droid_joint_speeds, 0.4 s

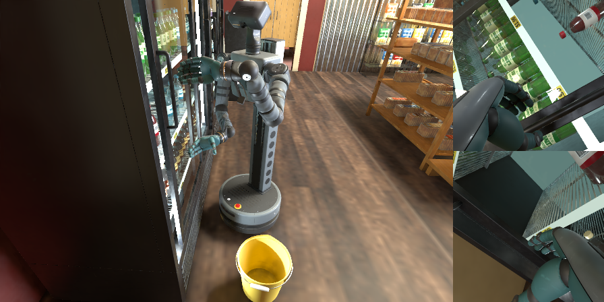R joints 11 -1 -60 85 -75 -53 172, 470 120 824, 71 70 -8, 70 -72 0, 96, tips 15 -9 124, 21 102 125, 4 103 126, -12 102 122, -28 102 104. L joints 62 33 -4 87 95 -78 -114, 562 167 1173, 91 -39 -13, 39 92 0, 40, tips 15 -19 125, 21 -74 125, 4 -75 125, -12 -75 122, -27 -77 109. Torso joints 658. Camera 990 876 1411, -55 -63 -54, -75 66 0

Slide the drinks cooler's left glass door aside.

[0.00, 0.00, 0.00, 0.00, 0.00, 0.00, 0.00, 0.00, 0.000, 0.000, 0.000, 0.000, 0.000, 0.000, 0.000, 0.000, 0.000, 0.000, 0.000, 0.000, 0.000, 0.000, 0.000, 0.17, -0.16, -0.13, -0.37, -0.09, 0.05, -0.22, 0.67, 0.001, -0.016, 0.002, 0.000, 0.010, 0.000, 0.000, 0.012, 0.000, 0.000, 0.012, 0.000, 0.000, 0.011, 0.000, 0.000]
